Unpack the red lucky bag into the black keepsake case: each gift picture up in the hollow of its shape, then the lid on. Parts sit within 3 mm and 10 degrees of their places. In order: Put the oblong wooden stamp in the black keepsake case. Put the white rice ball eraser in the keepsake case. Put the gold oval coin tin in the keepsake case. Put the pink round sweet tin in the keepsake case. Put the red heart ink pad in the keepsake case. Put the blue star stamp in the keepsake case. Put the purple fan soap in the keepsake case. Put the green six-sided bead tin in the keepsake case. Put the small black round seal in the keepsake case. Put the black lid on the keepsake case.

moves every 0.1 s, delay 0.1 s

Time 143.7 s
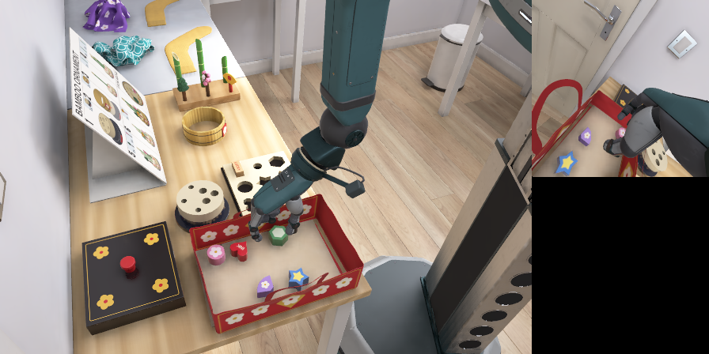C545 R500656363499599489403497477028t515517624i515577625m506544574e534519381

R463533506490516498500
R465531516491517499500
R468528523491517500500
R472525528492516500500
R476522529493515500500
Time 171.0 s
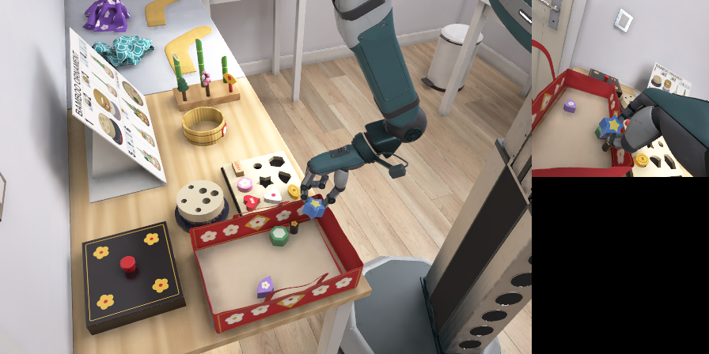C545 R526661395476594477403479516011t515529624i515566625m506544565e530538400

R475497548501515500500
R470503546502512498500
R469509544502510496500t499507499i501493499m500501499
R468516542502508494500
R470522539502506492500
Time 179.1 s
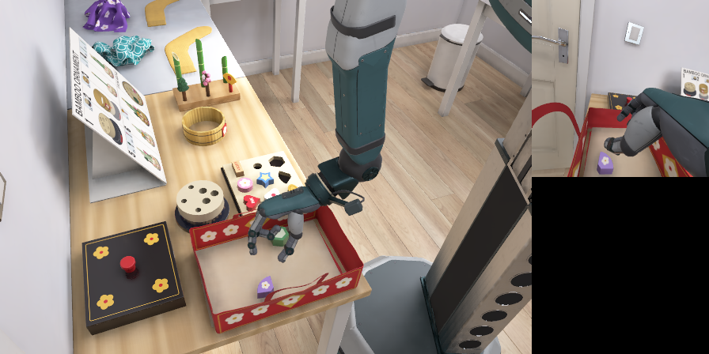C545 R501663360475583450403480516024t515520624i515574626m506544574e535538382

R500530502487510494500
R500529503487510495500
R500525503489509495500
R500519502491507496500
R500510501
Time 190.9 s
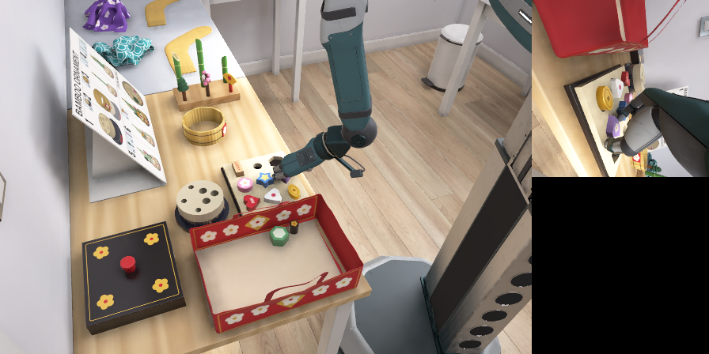C545 R513685437474581552410499456024t515520624i515573625m507544573e535553428

hold
R500494500
R500483499500500501500
R502474493499500503500t500496500i500504500
R507470484497500505500
R512470473495498505500
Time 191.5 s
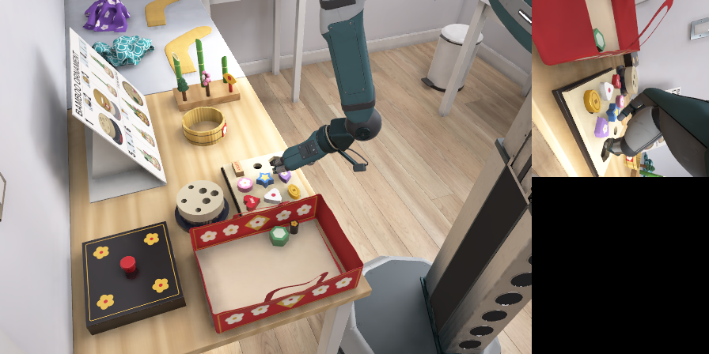C545 R514675433471581550410495456028t515518624i515576625m507544574e532546426

R516473463493496504500
R519477457492495503500
R519482453491494500500
R518487451490493498500
R516492449490492496500
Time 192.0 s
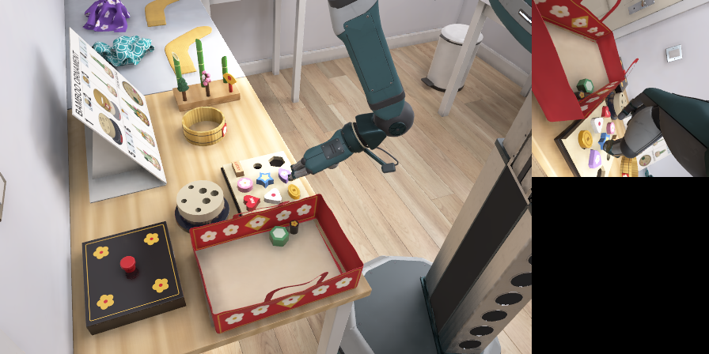C545 R523664410465587534415486449029t515516624i515577625m507544574e530539409

R512498448489493494500
R508504447489494492500
R501512448489496491500
R492520451489500489500
R483525461489504488500
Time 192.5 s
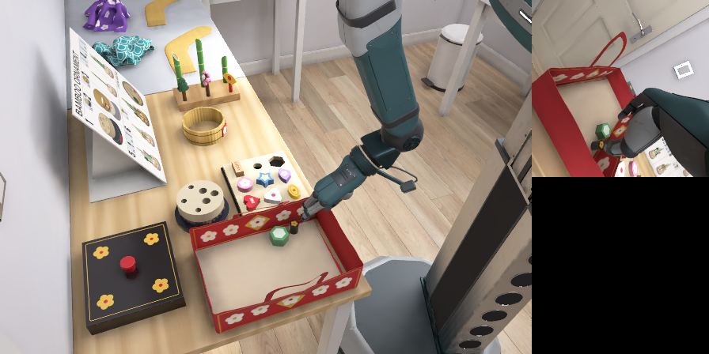C545 R527667386474595516418487445029t515516624i515578625m507544574e532536390

R476527473491509489500
R475526484493510490500
R479520493495510491500
R483515499496509493500
R486513503497508495500
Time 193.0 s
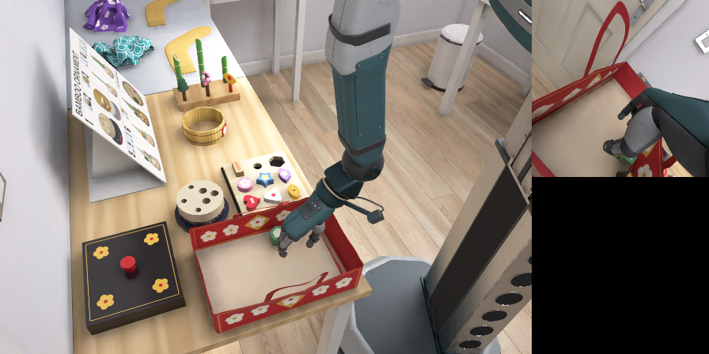C545 R516680375494600505409497460029t515516624i515578625m507544574e534540384

R489509509498507497500
R490503517499507499500
R492501523500507499500
R492500524500507500500
R492500524500506500500
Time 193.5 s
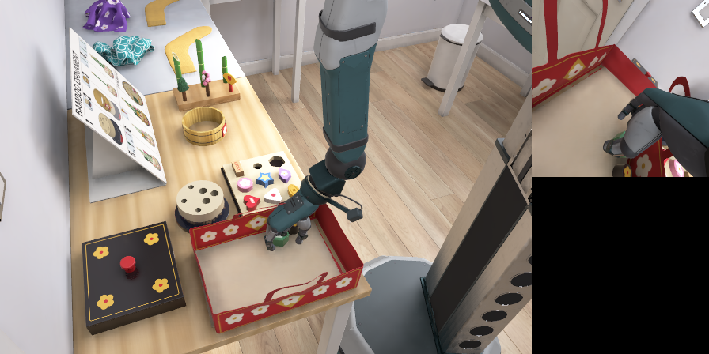C545 R510683384499600502404500474029t515516624i515578625m507544574e532543393

R492500523500506500500
R494499518500505500500
R497499510
hold
hold
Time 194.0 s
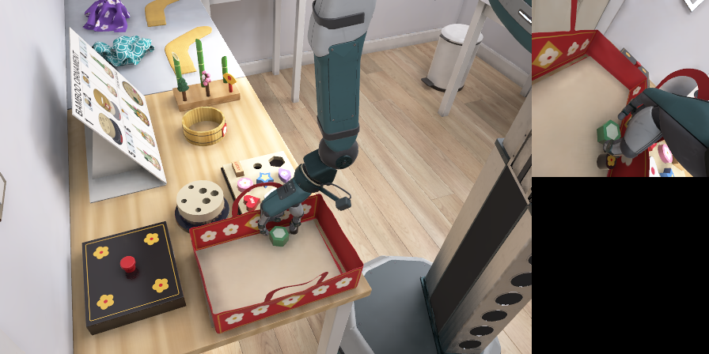C545 R508683391500600502402500480029t515516624i515578625m507544574e531542398

hold
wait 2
R501505499
R501509498
R501510498
R500508499
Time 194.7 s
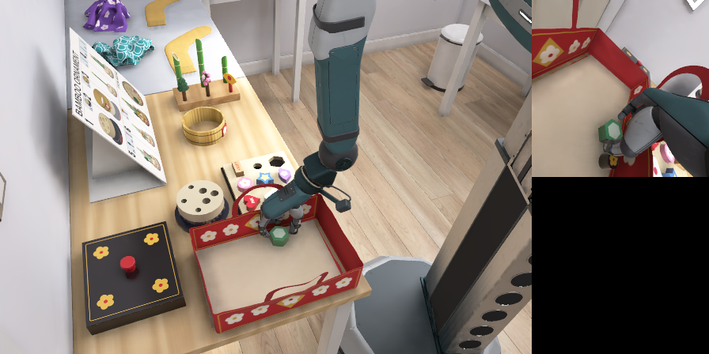C545 R508685391500600503402500480029t515516624i515578625m507544574e532544398

hold
hold
hold
Rt500506500i500495500
hold
Rt500506500i500495500
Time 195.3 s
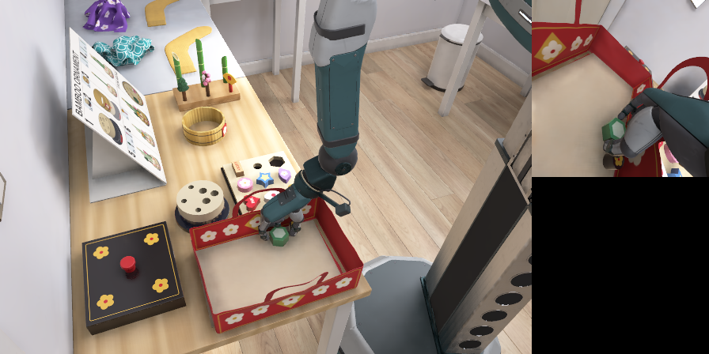C545 R508687390500600502402500480026t515519624i515575625m507544574e532546398

Rt500505500i500495500
Rt500502500i500497500
Rt501506499i501493499m500500497
hold
Rt501509498i501491498m500500497
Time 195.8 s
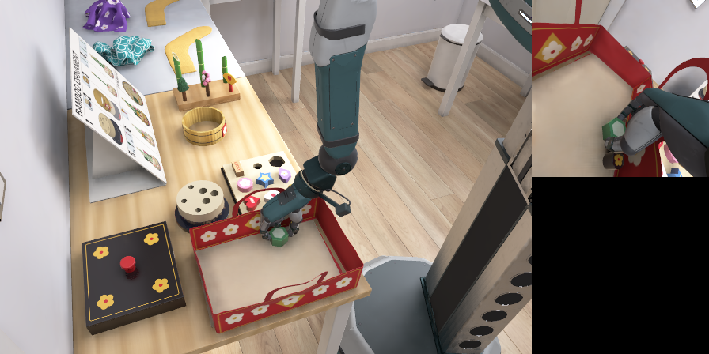C545 R508687390500600502402500480022t515522625i515573625m507544573e532546398

Rm500500497
Ri501492499m500500497
Rt500508499m500500497
R501498497500499500500m500500497
R504494490500497500500
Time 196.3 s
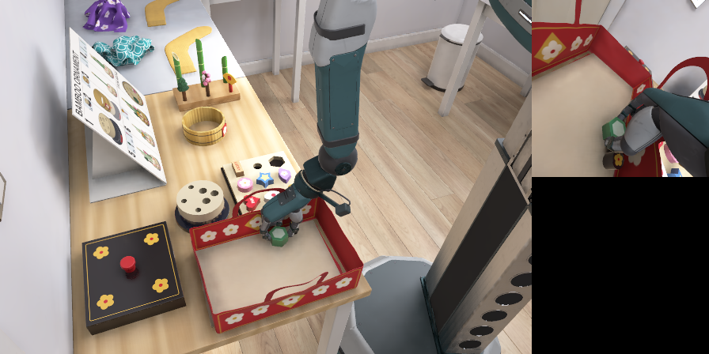C545 R508687390500600502402500480021t515522624i515572625m507544568e532546398

R507493481500495500500m500500497
R510495473500493500500
R511494471500491501500
R513491473500491503500
R518483482500492507500
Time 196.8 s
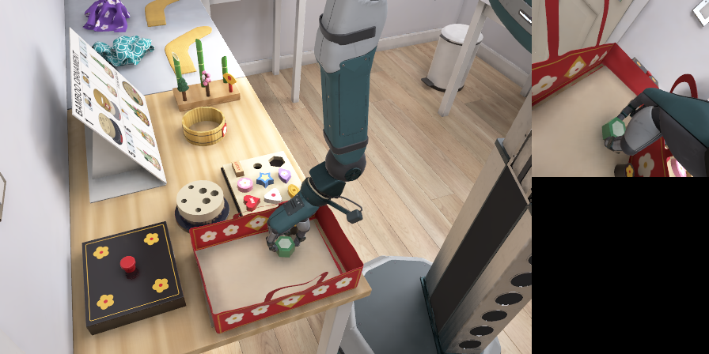C545 R512684380499600503405499470021t515522625i515572626m507544565e533544390

R525472496500493511500
R528466512500496513500
R527466525500500513500
R521470535500505511500
R514474542501509508500m500501499
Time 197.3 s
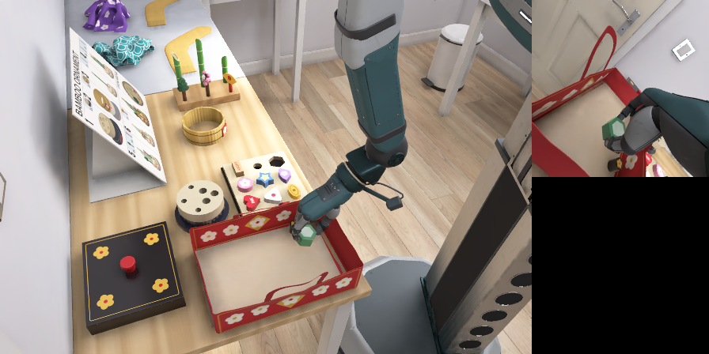C545 R523670381480598502410482461021t515522625i515572626m507544565e533538387

R507479547501512506500
R502484550501514504500
R498490553501516502500
R493494554501517501500
R490498553501517500500
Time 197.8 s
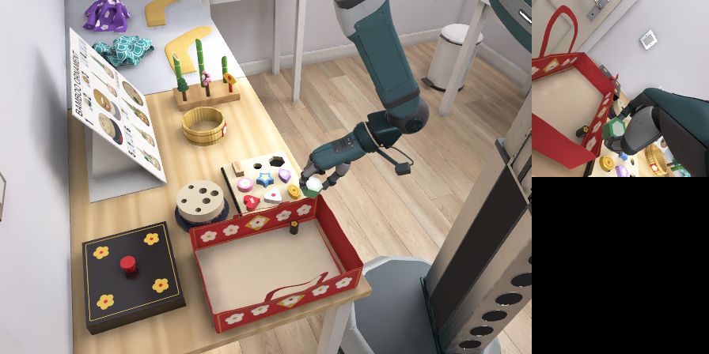C545 R526659408472595510405474484022t515522625i515572626m507545564e529536413

R488503553500516499500
R486509552499516498500
R483513550498516496500
R482517548496514494500
R480522545495513493500
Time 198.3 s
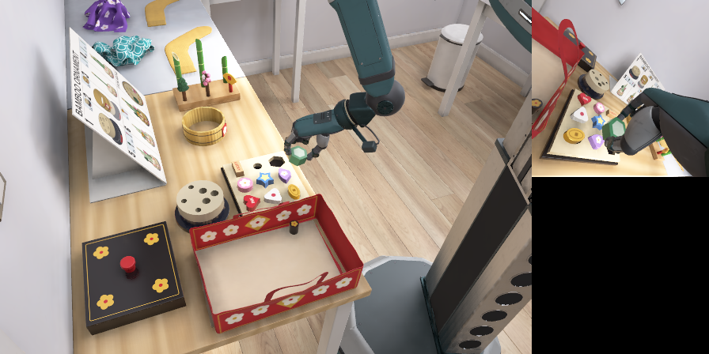C545 R518663435480597515403478513022t515522625i515572626m507545564e532534435

R481526540494512491500
R482529533493511490500
R486527524493509491500
R491522515494506493500
R495513507496503495500
